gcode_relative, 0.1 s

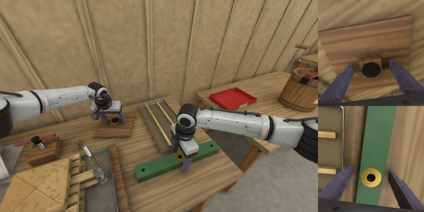R 461 -91 763, 0 0 -100, -94 -34 0, 85. L 682 250 779, 31 0 -95, 0 100 0, 85. Base. Head 0 38. Camera 156 0 1298, 79 0 -62, 0 -100 0

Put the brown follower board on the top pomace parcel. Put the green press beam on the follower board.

T1 G91 G1 X0.0 Y0.0 Z0.0 A0.0 B0.0 C0.0 S44.6
T2 G91 G1 X0.0 Y-0.2 Z-0.4 A0.0 B0.0 C0.0 S45.2
